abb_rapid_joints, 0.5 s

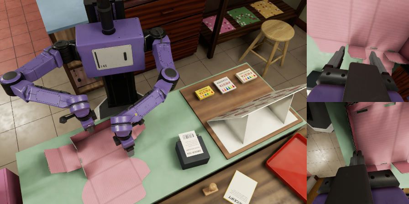R joints 102 48 86 110 -44 -112 -9, 465 -160 55, 1 0 -100, 95 30 1, 2. L joints 89 4 104 56 -54 -126 23, 586 -4 52, -1 0 -100, -96 -29 1, 78. Torso joints 566. Base. Camera 1047 30 1031, -57 11 -82, 20 98 -1
T_ROB_R: MoveAbsJ [101.9,48.1,86.4,110.0,-44.3,-112.3,-9.1], vmax, fine, tool0;
T_ROB_R: g_MoveTo 2.5;
T_ROB_L: MoveAbsJ [88.7,3.5,103.9,56.0,-54.0,-126.1,23.3], vmax, fine, tool0;
T_ROB_L: g_MoveTo 78.1;
Set_torso [566.4];
Set_base [0.0,0.0,0.0];

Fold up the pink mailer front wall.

T_ROB_R: MoveAbsJ [101.3,47.7,86.0,109.7,-44.8,-111.9,-8.8], vmax, fine, tool0;
T_ROB_R: g_MoveTo 0.0;
T_ROB_L: MoveAbsJ [89.9,5.8,101.8,63.0,-50.9,-125.6,28.1], vmax, fine, tool0;
Set_base [-0.1,0.0,0.0];
